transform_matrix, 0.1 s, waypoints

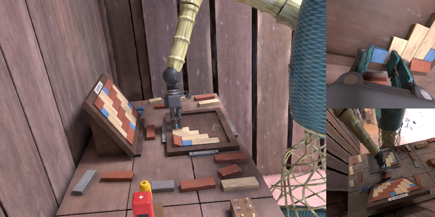R 658 -116 46, -4 13 -99, -23 96 14, 46. Base. Camera 408 971 642, 25 -87 -42, -97 -23 -10
matrix: -0.973 -0.229 -0.035 0.658 -0.232 0.964 0.133 -0.116 0.003 0.138 -0.990 0.046; gripper: 0.046
base: 0.000 0.000 0.000

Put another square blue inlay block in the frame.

matrix: -0.972 -0.232 -0.035 0.659 -0.235 0.963 0.135 -0.118 0.003 0.139 -0.990 0.051
